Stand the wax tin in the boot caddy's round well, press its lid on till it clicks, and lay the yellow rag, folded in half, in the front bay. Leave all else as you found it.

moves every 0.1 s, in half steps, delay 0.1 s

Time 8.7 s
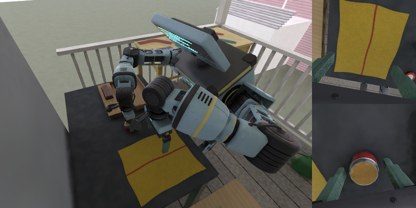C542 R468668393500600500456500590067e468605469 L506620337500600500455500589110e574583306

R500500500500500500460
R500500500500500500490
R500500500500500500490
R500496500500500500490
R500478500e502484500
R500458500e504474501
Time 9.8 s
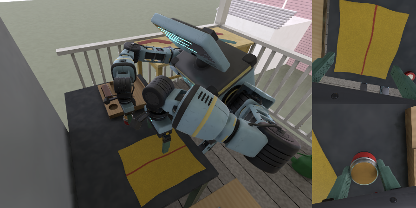C542 R468655393500600500456500590049e469598470 L506620337500600500455500589110e574583306

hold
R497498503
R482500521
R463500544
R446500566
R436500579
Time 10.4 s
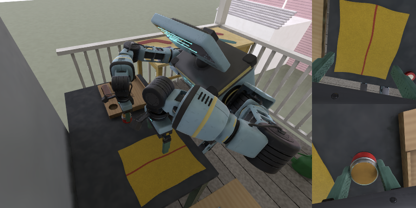C542 R464655397500600500456500590049e468598474 L506620337500600500455500589110e574583306

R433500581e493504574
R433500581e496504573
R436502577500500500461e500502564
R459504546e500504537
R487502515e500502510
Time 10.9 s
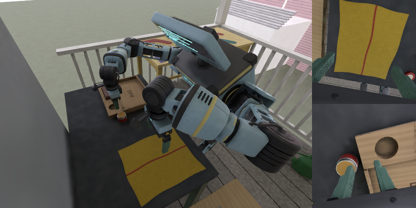C542 R446655419500600500456500590032e466600494 L505620337500600500455500589110e574583306

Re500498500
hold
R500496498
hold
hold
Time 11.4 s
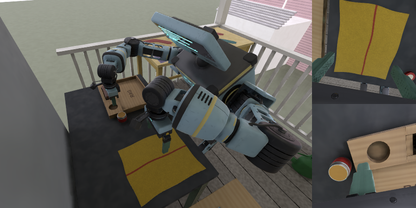C542 R444655421500600500456500590000e466600495 L506620337500600500455500589110e574582306

R503502495500510500540 L500500500
R508504492500520500540
R512504489500528500540
R511504487500532500540
R511504485500534500540
